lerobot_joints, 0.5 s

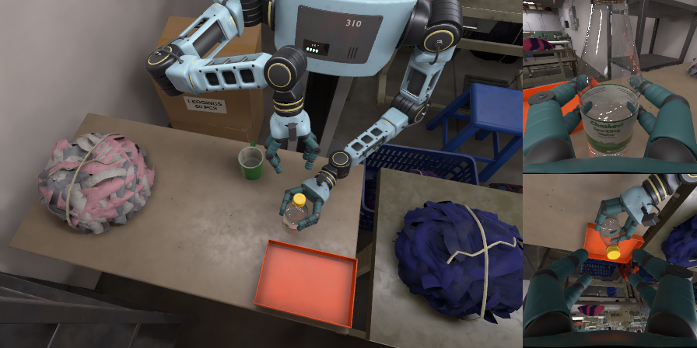R joints 80 33 -65 120 -108 97 152, 445 -39 300, 36 19 -91, -33 94 7, 52, tips 19 -34 131, 19 35 131, -19 34 131, -19 -33 131. L joints -3 13 -38 99 90 10 9, 513 -13 112, 87 -49 0, -49 -87 0, 47, tips 19 31 130, 19 -32 131, -19 -32 131, -19 32 131. Torso joints 692. Camera 786 -20 914, -43 -12 -90, -23 97 -2
{"right_j1.pos": 80.3, "right_j2.pos": 32.7, "right_j3.pos": -65.0, "right_j4.pos": 120.1, "right_j5.pos": -108.1, "right_j6.pos": 97.3, "right_j7.pos": 152.5, "right_grip.pos": 47, "right_thumb_x.pos": 18.8, "right_thumb_y.pos": -33.9, "right_thumb_z.pos": 131.3, "right_index_x.pos": 18.6, "right_index_y.pos": 34.6, "right_index_z.pos": 131.1, "right_middle_x.pos": -18.6, "right_middle_y.pos": 33.5, "right_middle_z.pos": 130.8, "right_ring_x.pos": -18.6, "right_ring_y.pos": -33.3, "right_ring_z.pos": 130.7, "left_j1.pos": -2.7, "left_j2.pos": 13.2, "left_j3.pos": -38.1, "left_j4.pos": 98.8, "left_j5.pos": 89.7, "left_j6.pos": 9.9, "left_j7.pos": 8.8, "left_grip.pos": 42, "left_thumb_x.pos": 18.6, "left_thumb_y.pos": 31.4, "left_thumb_z.pos": 130.3, "left_index_x.pos": 18.6, "left_index_y.pos": -32.0, "left_index_z.pos": 130.6, "left_middle_x.pos": -18.6, "left_middle_y.pos": -32.1, "left_middle_z.pos": 130.6, "left_ring_x.pos": -18.6, "left_ring_y.pos": 31.7, "left_ring_z.pos": 130.8, "t1.pos": 692.3}

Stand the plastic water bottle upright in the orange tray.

{"right_j1.pos": 80.1, "right_j2.pos": 34.3, "right_j3.pos": -64.4, "right_j4.pos": 123.3, "right_j5.pos": -108.7, "right_j6.pos": 97.0, "right_j7.pos": 153.7, "right_grip.pos": 47, "right_thumb_x.pos": 18.9, "right_thumb_y.pos": -33.8, "right_thumb_z.pos": 131.3, "right_index_x.pos": 18.6, "right_index_y.pos": 34.3, "right_index_z.pos": 131.1, "right_middle_x.pos": -18.6, "right_middle_y.pos": 33.3, "right_middle_z.pos": 130.7, "right_ring_x.pos": -18.6, "right_ring_y.pos": -32.9, "right_ring_z.pos": 130.9, "left_j1.pos": 4.4, "left_j2.pos": 19.2, "left_j3.pos": -44.3, "left_j4.pos": 108.3, "left_j5.pos": 125.1, "left_j6.pos": 22.4, "left_j7.pos": -19.9, "left_grip.pos": 29, "left_thumb_x.pos": 18.6, "left_thumb_y.pos": 5.8, "left_thumb_z.pos": 122.4, "left_index_x.pos": 18.6, "left_index_y.pos": 6.0, "left_index_z.pos": 115.6, "left_middle_x.pos": -18.6, "left_middle_y.pos": 6.0, "left_middle_z.pos": 115.6, "left_ring_x.pos": -18.6, "left_ring_y.pos": -6.9, "left_ring_z.pos": 115.8, "t1.pos": 692.1}
